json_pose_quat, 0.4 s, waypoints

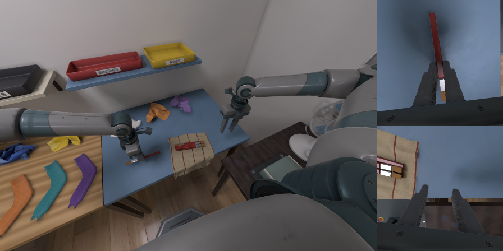R 447 -389 112, 1 8 -100, -13 -99 -8, 46. L 501 78 44, 0 0 -100, -100 -1 0, 13. Base. Head -23 49. Camera 127 -32 651, 60 -25 -76, -38 -92 0
{"right": {"position": [0.447, -0.389, 0.112], "rotation": [0.038, -0.997, 0.066, -0.003], "gripper": 0.046}, "left": {"position": [0.501, 0.078, 0.044], "rotation": [0.001, 0.711, -0.704, 0.000], "gripper": 0.013}, "base": [0.000, 0.000, 0.000], "head": [-0.395, 0.858]}

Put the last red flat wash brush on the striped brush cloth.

{"right": {"position": [0.447, -0.390, 0.112], "rotation": [0.040, -0.997, 0.065, -0.003]}, "left": {"position": [0.502, 0.049, 0.067], "rotation": [0.001, 0.705, -0.709, 0.000], "gripper": 0.009}}
